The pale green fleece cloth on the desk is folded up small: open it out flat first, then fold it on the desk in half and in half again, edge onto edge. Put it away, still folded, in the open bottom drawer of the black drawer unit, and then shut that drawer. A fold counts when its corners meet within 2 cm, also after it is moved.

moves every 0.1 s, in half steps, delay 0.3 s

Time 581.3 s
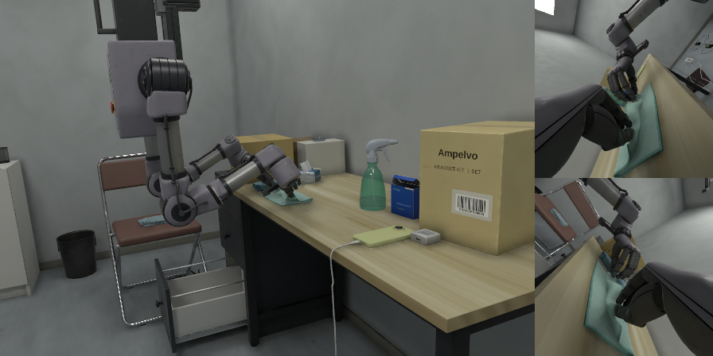C511 R512580596529578556474450583011t515535624i522560626m505562626r488563623l469561610e432570529 L501580624560577480462550578011t515466624i521442627m505438625r488437623l469438611e395570619

R482492492 L481492493t500503500
R475478486500500504500t500499500 L472478494498500504500t500501500
R476460480498500508500 L468460498496500509500t500499500
R494440475494500517500 L478440514494498517500t500499500
R519428474489502524500 L496428533491498524500
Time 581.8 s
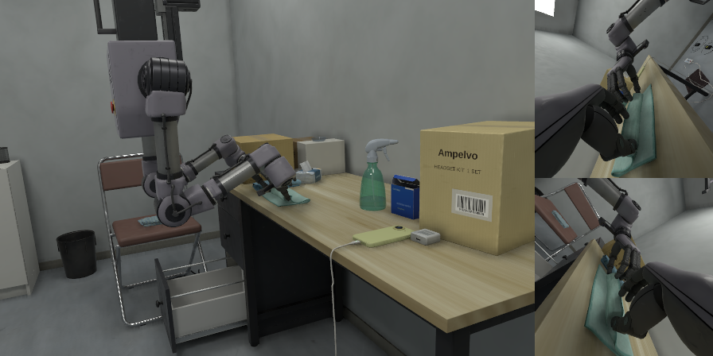C511 R508579594529578556474450583036t515521624i523573625m505572625r487573622l466573610e428570528 L497579623560577480461550577037t515480624i523427625m505428625r487428622l467427609e392570617

R546434477483504527500 L518434546493494530500
R560450484480508528500 L532450555497492534500
R564464486478510527500 L538464555499490535500
R565466484477510525500 L538466555499490535500
R557472487481508522500 L533472548497492530500
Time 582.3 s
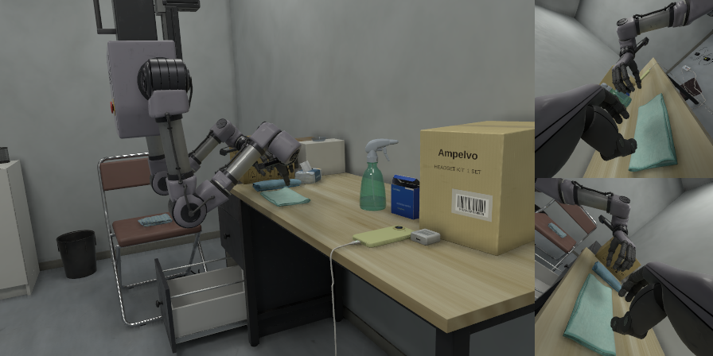C511 R511564588515587547485455588037t515521624i523573626m505572625r487573622l466573610e440570524 L494564630544587477449545573037t515479624i523427625m505427625r487428622l466427609e396570628

R544478492486508516500 L527478537499494522500
R522488495491504509500 L513490519500496513500
hold
L496502498
hold
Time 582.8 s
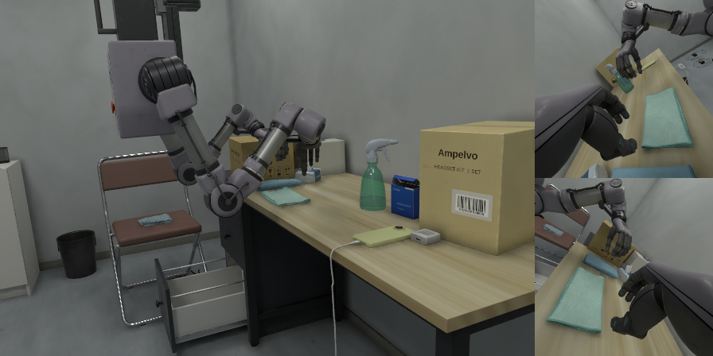C511 R525557584501595532500468595037t515521624i523573626m505572625r487573622l466573610e464566526 L502557642522595478434531569037t515479624i523427625m505427625r487428622l466427609e416565643

hold
hold
B498500497
B493499488
B486498476
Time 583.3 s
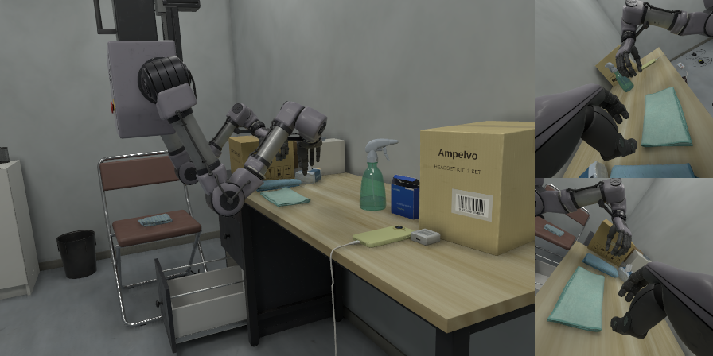C511 R525557584500595531500469595037t515521624i523573626m505572625r487573622l466573610e465565526 L501557642521595478434530568037t515479624i523427625m505427625r487428622l466427609e417564643

B479498464
B473497452
B468497442
B463497433
B459497428
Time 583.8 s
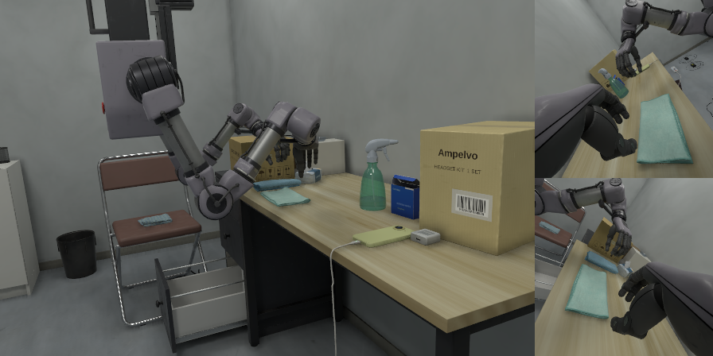C511 R520557571503595531507469595037t515521624i523573626m505572625r487573622l466573610e458565520 L502557631519595477439530574037t515479624i523427625m505427625r487428622l466427609e418564640

B456496423
B455496421
B455497421
B458497425
Rt500501500 B460497428
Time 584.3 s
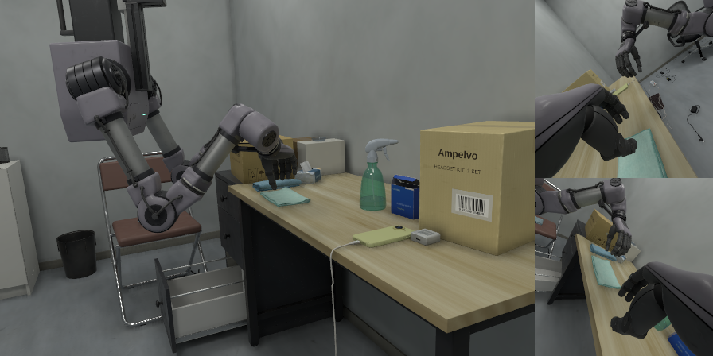C511 R498557533510595529531469590037t515521624i523573626m505572625r487573622l466573610e427565501 L495557596513595473460530587037t515479624i523427625m505427625r487428622l466427609e417564626

B465497436
L502498501498500499500 B470497446
B475498456
B482498468
L502500501 B489499480
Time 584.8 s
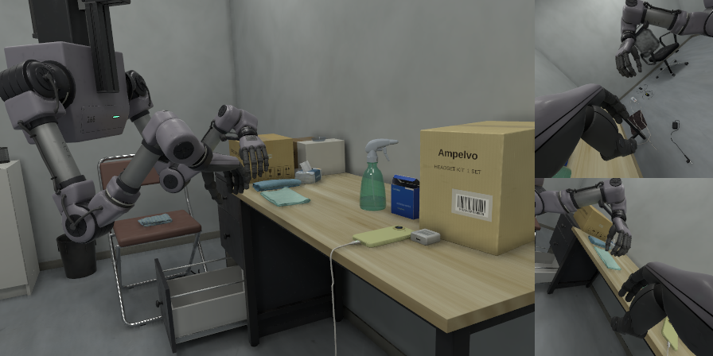C511 R467557501518595526554469578036t515521624i523573626m505572625r487573622l466573610e388565489 L480557563505595470484530594037t515479624i523427625m505427625r487428622l466427609e412564612

hold
hold
hold
hold
hold
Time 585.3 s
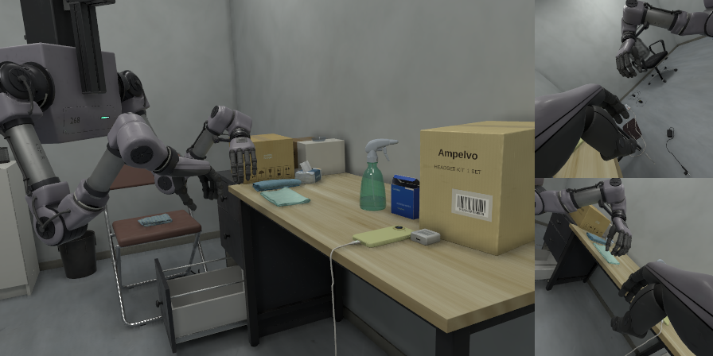C511 R455557494520595524560469574036t515522624i523573626m505572625r487573622l466573610e372565487 L474557554503595469492531595037t515479624i523427625m505427625r487428622l466427609e409565608

L509502519502496501500t500498500i500502500m500502500r500501500l500501500
L522502543504492502500t500496500
L533506571505488503500t500499500i500501500
L540508585506486501500
L544508591506484501500t500501500
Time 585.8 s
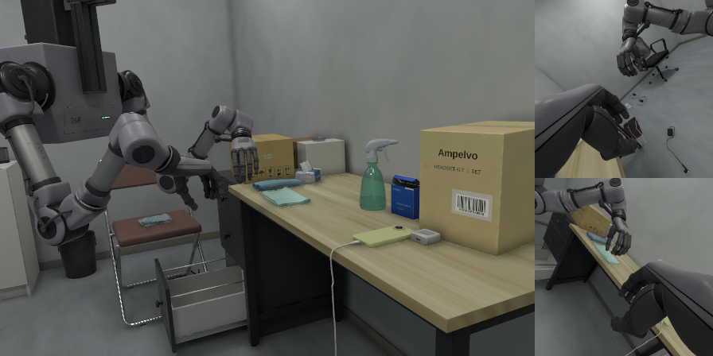C511 R455557493520595524560469574036t515522624i523573626m505572625r487573622l466573610e373565487 L475557556503595470490530595035t515478624i523428625m505428625r487428622l467427609e410564610

L544508591505484503500
L545506592505484503500
L545508592506484501500
L544508591508484502500
L544508591508484502500
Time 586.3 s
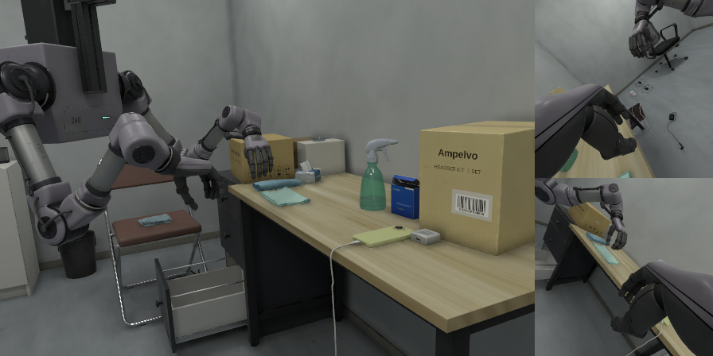C511 R455557494520595524560469574036t515522624i523573626m505572625r487573622l466573610e373565487 L486559579505597476477525594033t515477624i523429625m505429625r487428622l467428609e414556639

L543506588506484501500
L544508591505484503500
L544508591507484503500
L544508589508484502500
L544506589508484502500
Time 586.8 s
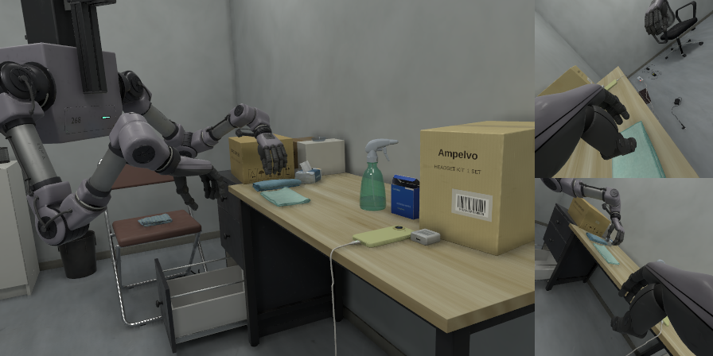C511 R455557494520595524560469574036t515522624i523573626m505572625r487573622l466573610e373565487 L497561603506598482463519591033t515477624i523429625m505429625r487428622l467428609e415541660

L542506586506484501500
L534506573506486501500
L526506554506490501500
L513504528
L505502509500498500500
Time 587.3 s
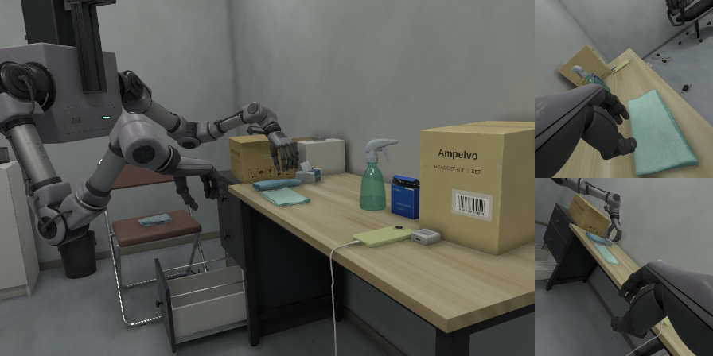C511 R455557494520595524560469574036t515522624i523573626m505572625r487573622l466573610e373565487 L509563627506599489450512586033t515477624i523429625m505429625r487428622l467428609e417532667

hold
hold
L493512492504508502500
L485528484505516503500
L478544476507524503500
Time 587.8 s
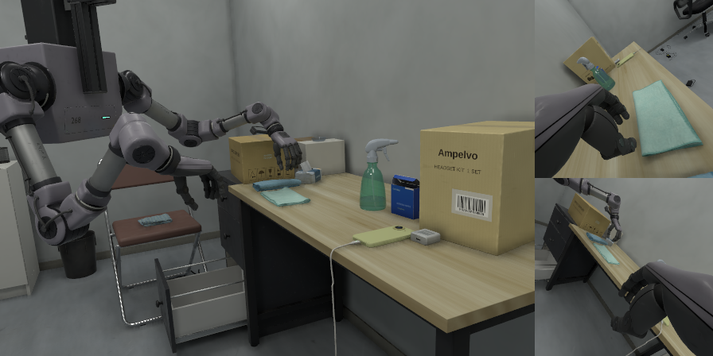C511 R455557494520595524560469574036t515522624i523573626m505572625r487573622l466573610e373565487 L511564633506599491447511584033t515477624i523429625m505429625r487428622l467428609e418530668

L473552477508528502500
L478552481507526503500
L484548486505518503500
L491544491
L495540496
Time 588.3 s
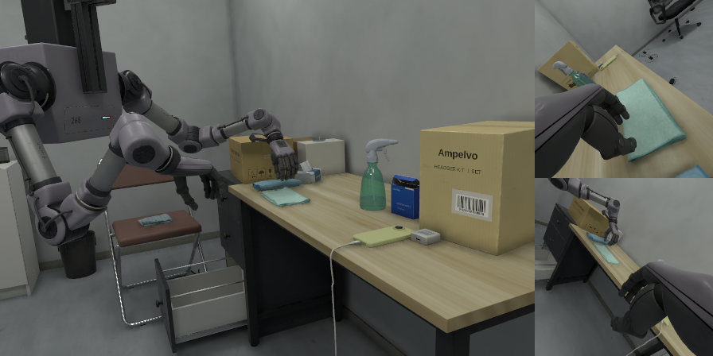C511 R455557494520595524560469574036t515522624i523573626m505572625r487573622l466573610e373565487 L506573628503600495463505593033t515477624i523429625m505429625r487428622l467428609e419536662

L498532499
L500524500t500499500i500502500m500502500r500502500l500502500
L501512498t500496500i500505500m500505500r500505500l501505500
L502506496m500505500r500505500
L501506494t500496500i500505500m500505500r500505500l501505500
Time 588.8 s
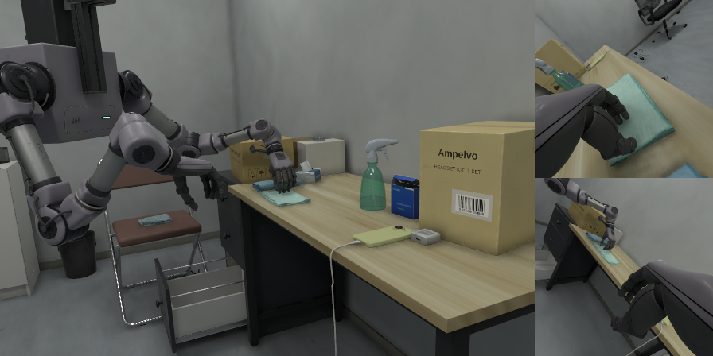C511 R455557494520595524560469574036t515522624i523573626m505572625r487573622l466573610e373565487 L504584627501600497468503595033t515477624i523429625m505429625r487429622l467428609e419541657

L502506492t500496500i500505500m500505500r500505500l501504500
L500506491t500496500i500505500m500505500r500505500l501504500
L500506491t500495500i500505500m500505500r500506500l501504500
L499506493t500495500i500505500m500505500r500506500l501504500
L501506494t500495500i500505500m500505500r500506500l501504500
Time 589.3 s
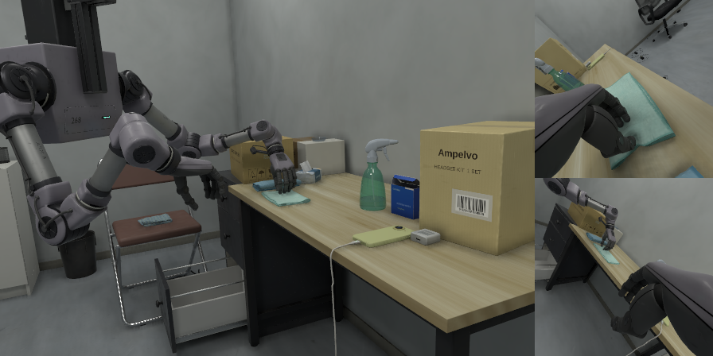C511 R456557494520595524560469574036t515522624i523573626m505572625r487573622l466573610e373565487 L505584626502600497468503595023t515474624i522436625m505437625r488436622l468435609e419542655

L502506492t500495500i500505500m500505500r501506500l501504500
L499506493t500494500i499505500m500505500r501506500l501504500
L498506495t501494500i500505500m500505500r501506500l501504500
Lt501493500i499506500m500505500r501506500l501504500
Lt501498499i499506499m500506499r501506499l501504500
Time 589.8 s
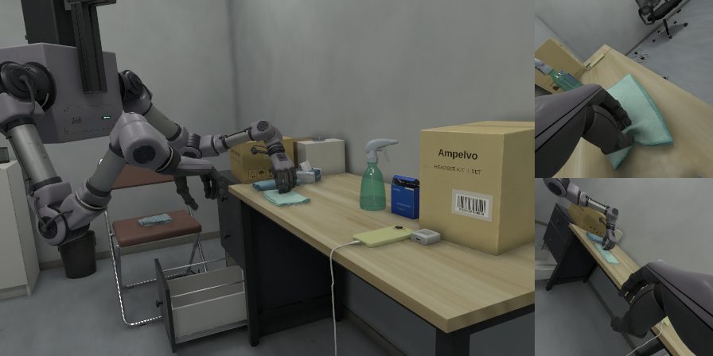C511 R456557494520595524560469574036t515522624i523573626m505572625r487573622l466573610e373565487 L506584624502600497468503595011t514469625i521443625m505444625r489445622l469441609e420543654

Li499507498m500507499l501504500
Li499507498m500507499l501504500
L498506499t501488498i500504499m500502499l501505500
Lt502482496i499506498m500502498
Lt502477494i499508496m500503497
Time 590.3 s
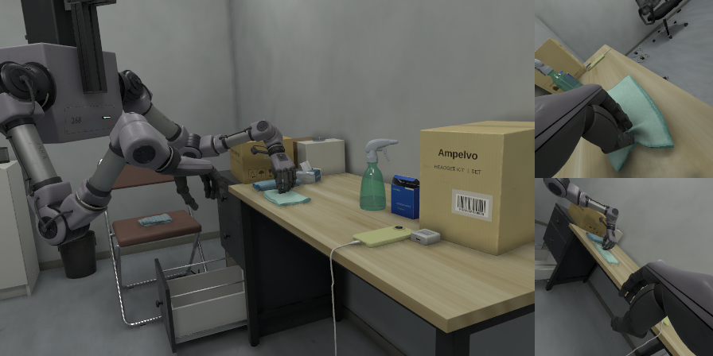C511 R456557494520595524560469574036t515522624i523573626m505572625r487573622l466573610e373565487 L506584624502600497468503595007t514470625i521449626m505449626r489453621l471447609e420543654

Lt503479494
Li499509497l500501500
Lt503479494m500505498
L499498497502500501500
L501480489504500502500t503480494
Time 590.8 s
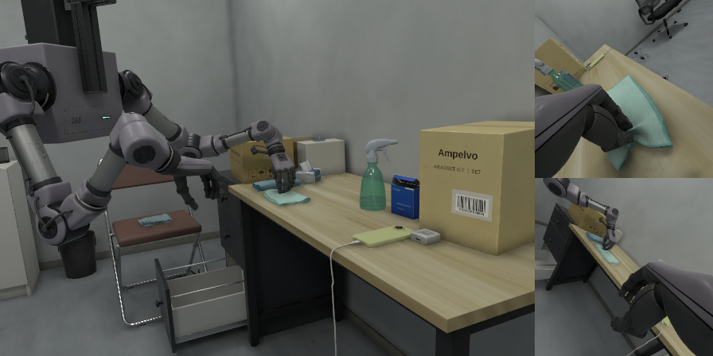C511 R456557494520595524560469574036t515522624i523573626m505572625r487573622l466573610e373565487 L506584624502600497468503595003t513467625i521450625m505448626r489453621l472451609e420543654

L506458478509500504500m500506497
L514442465521500507500t503481494i499511496
L519440454530500512500
L522452444533498513500
L520468443536496512500
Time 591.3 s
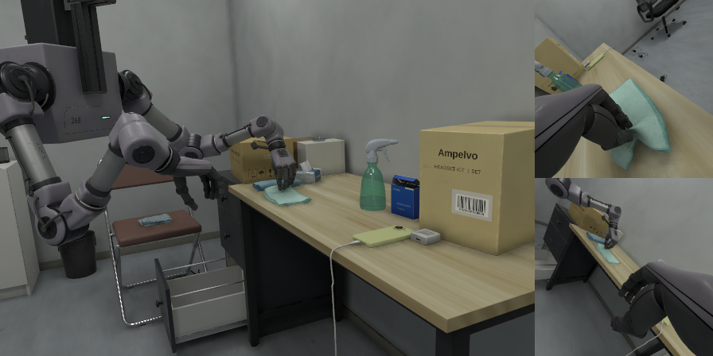C511 R455557494520595524560469574036t515522624i523573626m505572625r487573622l466573610e373565487 L506578621499600503468497595002t513465625i521449626m505448626r489453621l472452609e422543652

L521482441538498513500
L519494440540498514500
L519508440540498514500
L517524444536500512500
L515538454531500510500
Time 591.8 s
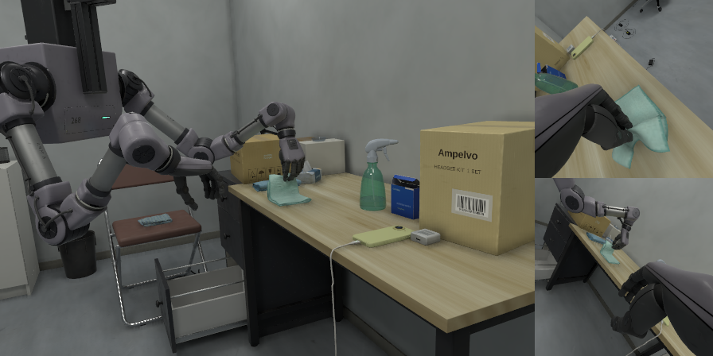C511 R455557494520595524560469574036t515522624i523573626m505572625r487573622l466573610e373565487 L511569609488594533468465588002t513465625i521449626m505448626r489453621l472452609e437545622

L511544467523500508500
L507540481515500505500
L504530491
L502516496503500499500
hold
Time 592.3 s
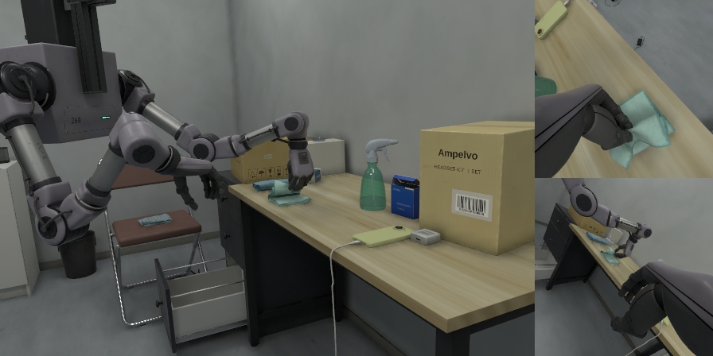C511 R455557494520595524560469574036t515522624i523573626m505572625r487573622l466573610e373565487 L515576598478580555472440575002t513465625i521450626m505448626r489453621l472452609e444538596

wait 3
L500500500
hold
hold
L502498501495502497500t504482494i499508497m500505498r500499501l500499500
L500498500487502494500t503491497i500499500m500498499r499491501l498492501
L499498502483500494500t503504499i501487501m500488500r499486501l497484501
